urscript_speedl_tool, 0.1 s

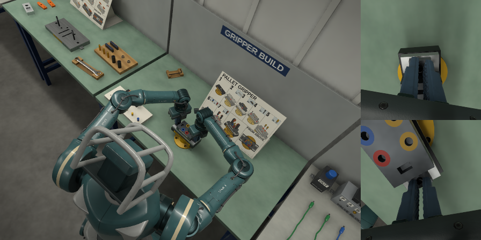R 219 1146 687, 0 100 0, 88 0 47, 8. L 118 1148 790, -1 100 0, 88 0 47, 9. Base. Camera 1253, 9 82 57, 99 -11 0

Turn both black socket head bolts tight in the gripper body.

speedl(in_tool([-0.004, -0.011, 0.000, -0.01, 0.00, 1.46]), a=5) # right
rq_move(255) # right
speedl(in_tool([-0.002, 0.005, 0.001, 0.01, 0.03, 1.44]), a=5) # left
rq_move(255) # left
set_base([0.000, 0.000, 0.00])
